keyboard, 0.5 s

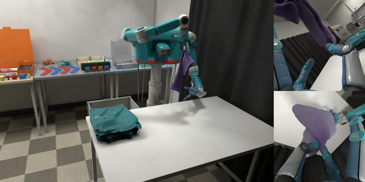R 349 282 1430, 17 98 9, 97 -18 15, 1, tips 0 -6 125, 76 0 122, 0 8 126, -76 0 122. L 423 590 1485, -72 -40 -57, -62 -1 79, 36, tips 0 25 123, 96 0 108, 0 -25 123, -95 0 110. Base. Camera 1615, 1 39 92, 100 -3 0

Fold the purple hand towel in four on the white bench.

R> x1 L> a3 r1 s2 k1 q1
